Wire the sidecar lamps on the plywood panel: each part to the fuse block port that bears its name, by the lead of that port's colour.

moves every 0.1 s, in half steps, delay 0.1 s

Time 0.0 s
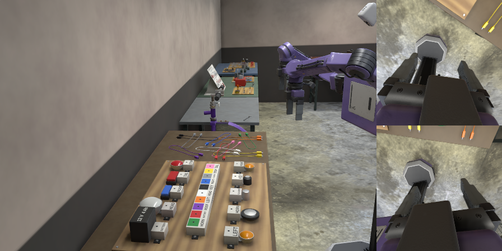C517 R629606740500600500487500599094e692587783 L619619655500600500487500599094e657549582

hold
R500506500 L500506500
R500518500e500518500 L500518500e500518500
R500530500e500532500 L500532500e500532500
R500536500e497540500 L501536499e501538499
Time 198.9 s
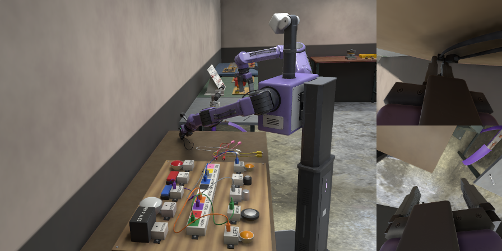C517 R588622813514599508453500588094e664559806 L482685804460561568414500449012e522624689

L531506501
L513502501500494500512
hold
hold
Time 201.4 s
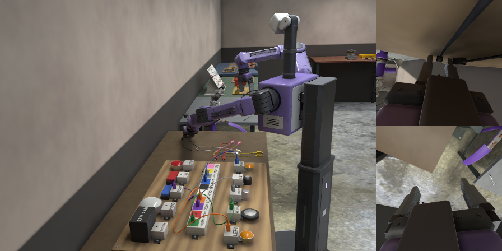C517 R589622813514599508453500588094e664560806 L489685801477562575405501470016e517620683

hold
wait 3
L501484501503500500500
L503462500506502500500
L501422499511504499500e477474469
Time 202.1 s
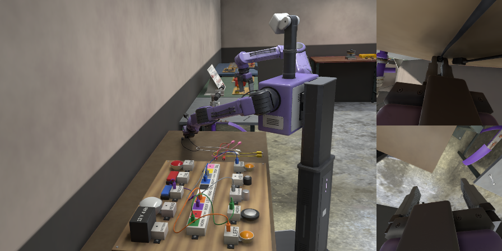C517 R589622813514599508453500588094e664560806 L490684801477561576405501470012e516619682

L498390496517504496500e471464455
L494368495523494483500e471464449
L488368492528482466500e475468453
L483386492529472450500e484486458
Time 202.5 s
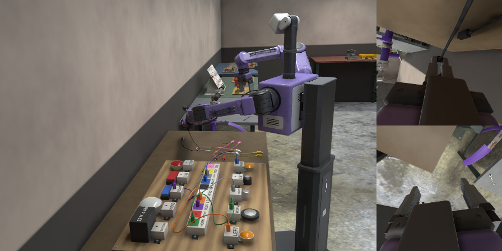C517 R589622813514599508453500588094e664560806 L489665800479554582405509470012e511613674

L480410492527468443500e490494467
L481432491525464439500
L481442491522464437500
L483450490520464437500
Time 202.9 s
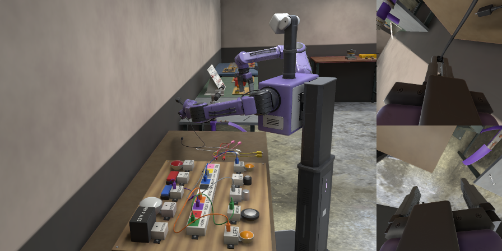C517 R589622813514599508453500588094e664560806 L486649799479547586423546456012e509613669

L483452490518466435500
L487454488517466437500e498504487
L488456489517466437500
L491456489517466437500
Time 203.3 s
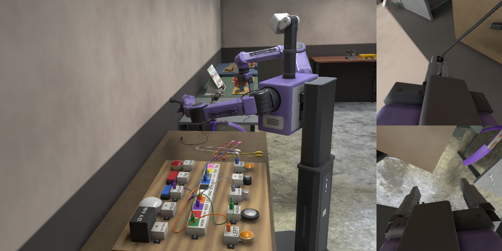C517 R589622813514599508453500588094e664560806 L483640797479546587458576450012e509613666

L490456488517466437500
L492454488515466436500
L494454489514466437500e498496493
L498452490514468437500e498496496
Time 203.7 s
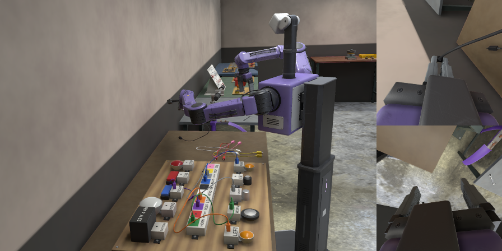C517 R589622813514599508453500588094e664560806 L481632795479545587502589454012e508612665

L498452490514468437500e498496496
L501450490513468439500
L502450491511468437500
L504448493511466437500
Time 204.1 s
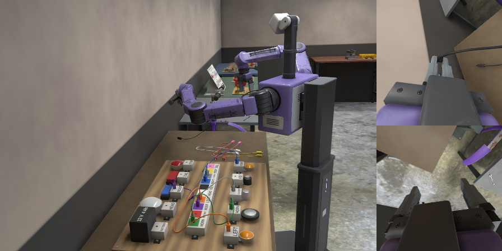C517 R589622813514599508453500588094e664560806 L481624793479547586544583466012e508610664

L504446493513466439500
L505444491511466440500e499482501
L507442493510466441500e499478504
L507440493510466441500e499476510
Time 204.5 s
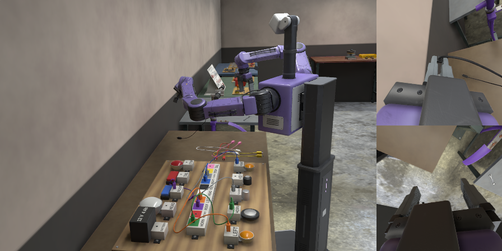C517 R589622813514599508453500588094e664560806 L482614791480549585578561484012e507606664

L510438495511464443500e499472510
L510434495510464444500e501470514
L508426497512464446500
L506408497515464448500
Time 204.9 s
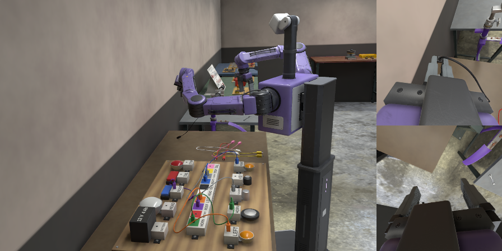C517 R588622813514599508453500588094e664559806 L484603790479551583595530506012e507601666

L503392500516464453500e506452517
L502366504520470466500e510444522
L499348510522478482500e514442532
L502334518525488496500e519436536
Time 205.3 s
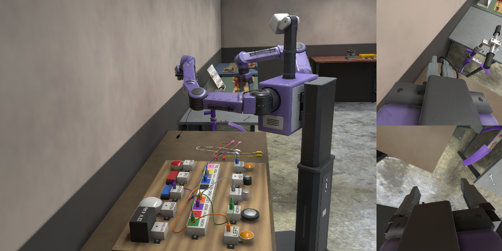C517 R588622813514599508453500588094e664560806 L484582791475548584596502528012e509591671

L508336527525492499500e526438543
L516338533525494499500e534434555
L522360539523494499500e538438559
R494502497500498497500 L524452538508500500500
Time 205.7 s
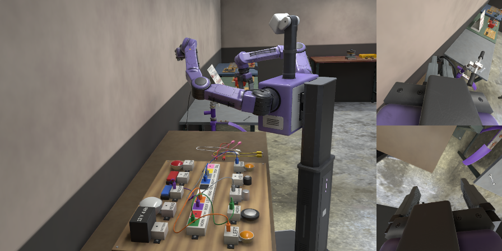C517 R588622813514599508453500588094e664560806 L485553795471536589594496532012e515579680

R486506495501496496500 L527560533492506500500
R458516489505486494500 L524642522479510500500e483552492
R430524482507476495500 L524662506474512498500e478562483
R411530476507460501500 L544650478473516500500e473558464
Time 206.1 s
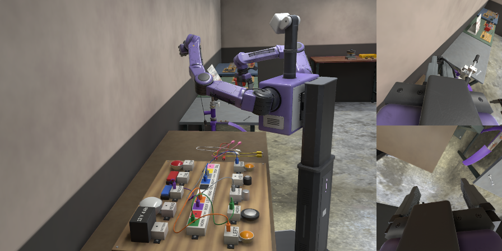C517 R585623812516598510449500586094e656559806 L491562801474540588595497530012e514585680

R408530476506448508500 L568626451472520504500e472544448
R415528477505438513500 L594596423471520506500e473528435
R424524480505436515500 L605576406468518509500e478514432
R428522481505436515500 L608566399467516510500e482498427
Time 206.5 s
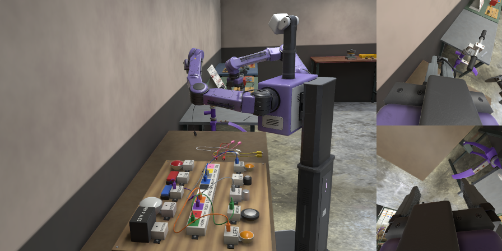C517 R568629808509598518425495565094e646563807 L503584792482554582598504520012e509591669

R427524482508436515500 L607568394465514512500e488490435
R427524482510436512500 L605570396464514510500e493484445
R427524482515436511500 L605572396462514512500e496484453
R428520484516436509500 L607576400462516512500e498482463
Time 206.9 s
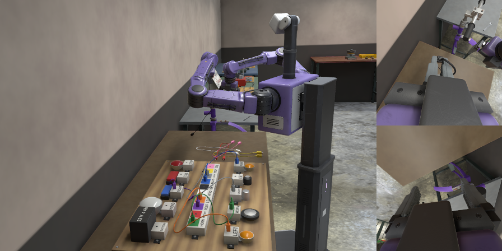C517 R556633805493597523406486531094e640568809 L521597773484568572599514509012e507589659

R428522484519436509500 L609580401464516510500e500484473
R430520485520436508500 L609588404464516507500e501486484
R428520484523438507500 L607592408462518506500e501486496
R430518485524438506500 L608596411460520502500e502490510
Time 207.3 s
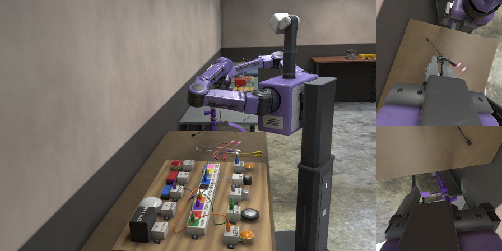C517 R543637802479594528402481491094e633573809 L541611756485581557598521496012e507587655

R431518483527440506500 L608600414460520496500e502496521
R433520485530440503500 L601608422458518489500e501508531
R431520483533442503500 L587618431455514484500e500520538
R427522482535442500500 L556626453452504481500e502536551
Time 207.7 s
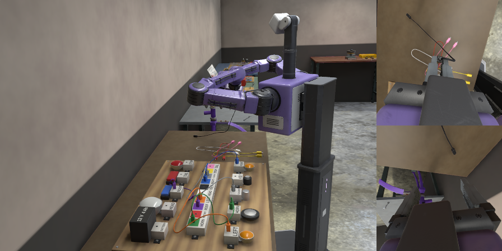C517 R531641799466588533413484453094e626578807 L559630741493593537597516480012e507588659

R420522481535446500500 L523624475454492482500e504542552
R414526479533456500500 L500600494464488489500e505538545
R414526479524468500500 L492568500476490494500
R433520482514482502500 L496534502
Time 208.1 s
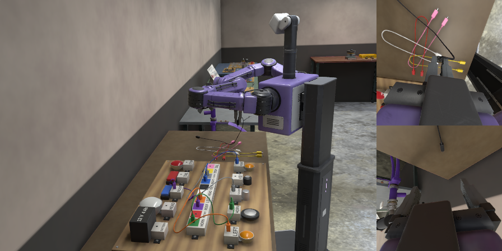C517 R516645796456581538432497427094e616583802 L563650737501599512598501481012e508595667

R455512487
R478506494503500503500
hold
R497500500501500501500
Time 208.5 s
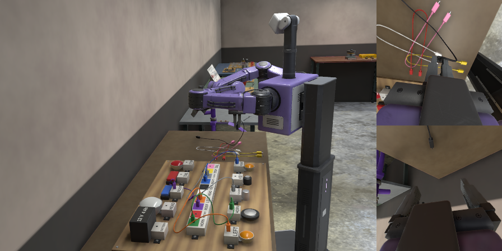C517 R508648793454579539435500424094e611584799 L563653736502600509598500483012e508595668

hold
hold
R501510501500500500460
R500524503503500503460
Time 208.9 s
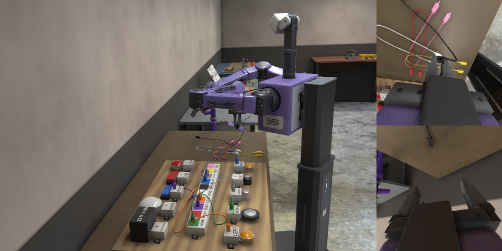C517 R508648793453579539436500424089e611584799 L563653737502600509598500482012e508595668

R499552507509504511460e497528503
R498574509518506519474e490540499
R498592511524508527500e481554494
R495596512528506531500e477562487
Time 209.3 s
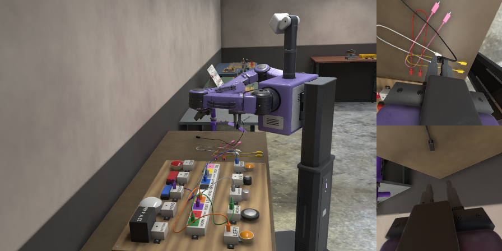C517 R508660795448571548433501426032e609591798 L563653737501600509598500483012e508595668

R495608509525506529500e474572481
R497616506520504523500e476582476
R499602504512502514500e478572474
R500578503e488554481
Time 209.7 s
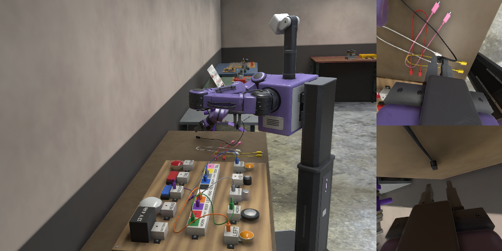C517 R507679796440556557431500428032e605604795 L563653737501600509598500483012e508595668

R501546501
R503526500 L500500500
hold
hold
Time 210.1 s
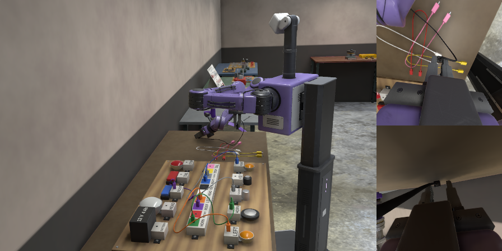C517 R507685797439554558431500428032e604608793 L563653737502600509598500482012e508595668

hold
R500500500500500500495
R503500500499500501468
hold
hold
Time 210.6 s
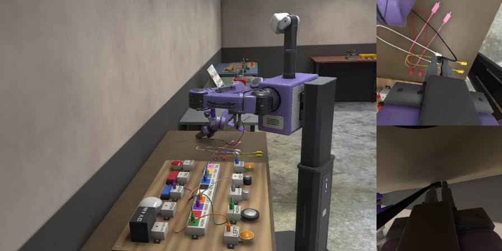C517 R507685797439554558431500428012e604608793 L563653737502600509598500482012e508595668

hold
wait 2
R500484500500498500500 L500498500
R499462499497496503500 L499496501
R497418497492498509500e524452530 L497492503503498500500
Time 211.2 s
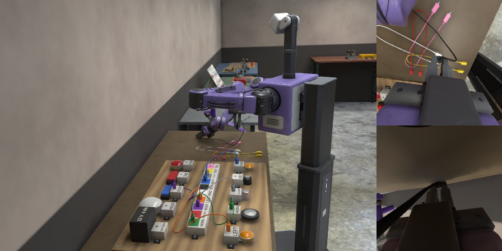C517 R507683797438554557432499427012e605606794 L563653737502600509598500482012e508595668

R498386496482504514500e530440535 L496486502504498501500e500498494
R501380496468518514500e533440532 L493478505506498503500e497488489
R504398496452532511500e527450524 L489470506510498504500e498486485
R505422494442540507500 L485460511513494504500e498480482
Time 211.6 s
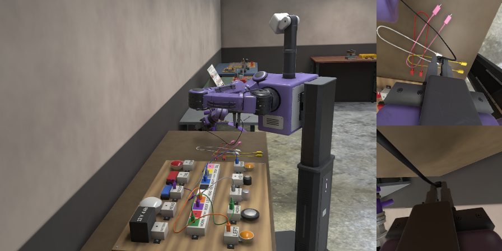C517 R507666796437557553429485432012e610596800 L562650737501599512599501484012e508593667

R507436495439544504500 L481452512517490505500e496482475
R508444491438544503500 L478442515519486503500e497476473
R508446491438544503500 L477436517523482502500e497478468
R509446487439542501500 L474428520526478502500e498476466
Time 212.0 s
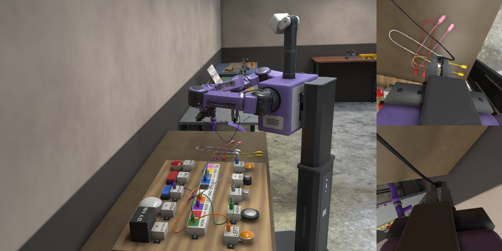C517 R509654795448574544415462464012e613592802 L558641740497597522599505490012e507590662

R509446487438542500500 L471426520528476501500e500478465
R511444485436540499500 L470422521530476500500e501476463
R511442485436540499500 L470422521528476499500e500480465
R510444483438538497500 L473426518527478497500e503482470
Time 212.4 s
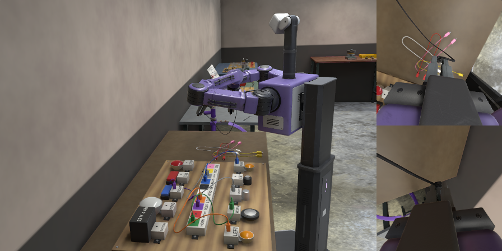C517 R510644792457587524411455503012e615589803 L553628743493592538600506506012e507586655

R510442483436538496500 L475430518525478496500e502488474
R512440481435538495500 L477436517524480497500
R510436480434538492500 L478442515521484498500
R512432478436536490500 L481450512517488499500
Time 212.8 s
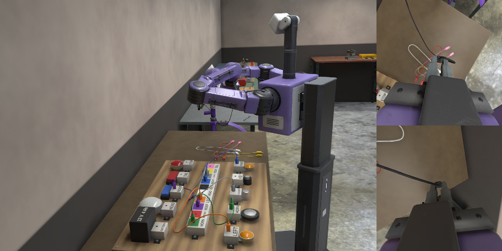C517 R512634789462592498416466541012e617587804 L549616747489586550598502520012e508583651

R512426478434534489500 L483456509513492501500
R515410478439530490500 L486464509510494501500
R516396479446526491500e506480500 L490470508507496501500
R516400482464516495500e507478498 L492480506504496501500
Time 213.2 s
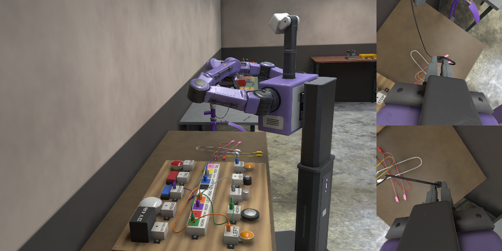C517 R515620785464588470426492566012e618584804 L546608748486581556597500525012e508581649

R512422487 L496486502
R505456491496500502500
hold
hold
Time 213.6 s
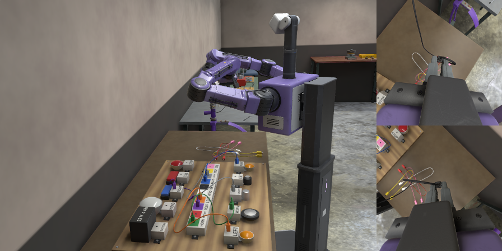C517 R516607783463585462429501570012e618581803 L545606749484580557597500526012e508580649

hold
hold
hold
L500500500 B500500502
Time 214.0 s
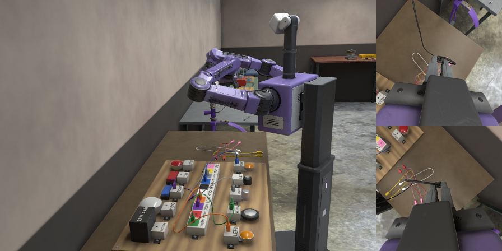C517 R516607783463585462429500570012e618581803 L545606749484580557597500526012e508580649

B500500507
B500500516
B500500525
R498500496 L500500497503500500500 B500500533
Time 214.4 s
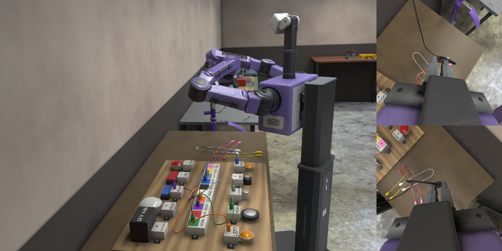C517 R514607780464585461427500568012e614581803 L544606747483581557596500529012e510580645

L498500496 B500500539
B500500546
B500500553
B500500560
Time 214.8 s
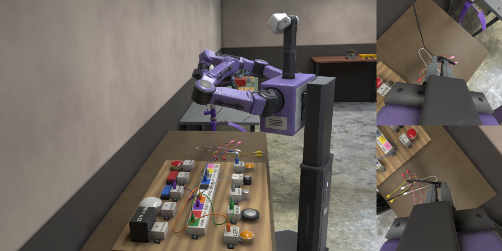C517 R504607766469585457420500560012e600581800 L537606736477580555592500539012e516581629

R500498497 B500500566
L500498497 B500500571
B500500576
B500500580
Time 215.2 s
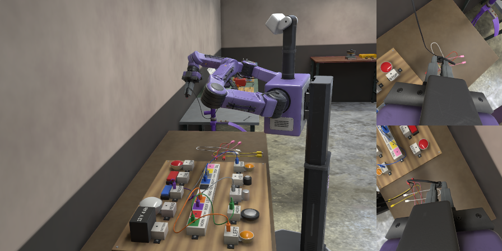C517 R491607740477585452410500543012e578581791 L529606717467580550583500556012e529580608

B500500584
R500500500 B500500587
B500500589
R500500497 B500500590
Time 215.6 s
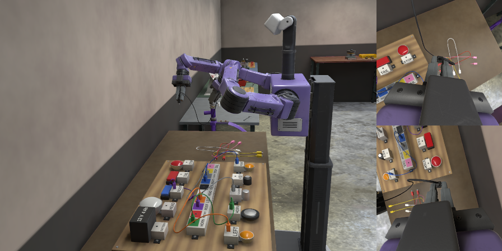C517 R482607706489585448402500521012e555581775 L525606692456580541567500574012e551580586

L501500499 B500500590
B500500590
B500500589
B500500588
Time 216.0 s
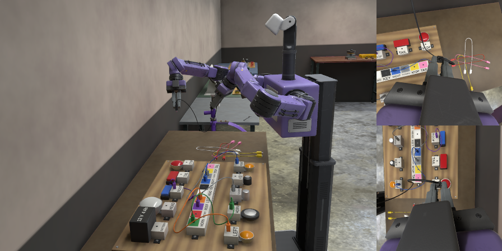C517 R482607667503585447400500496012e535581753 L527606665447580528547500588012e579581569

B500500586
B500500583
B500500579
R500498503 B500500574
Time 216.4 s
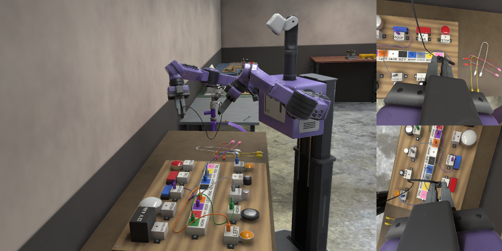C517 R491607633515585449404500472012e522581729 L535606641442580515524500597012e608581560

B500500569
B500500563
R500500503 B500500557
L499500501 B500500550
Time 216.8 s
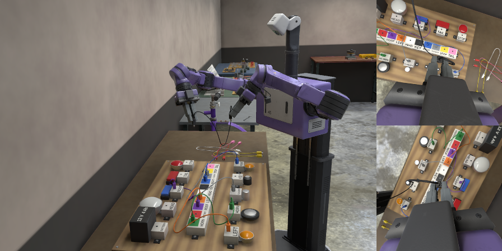C517 R504607607524585453411500455012e517581708 L546606624440580504506500600012e632581558

B500500543
B500500536
R497500503 B500500528
B500500520
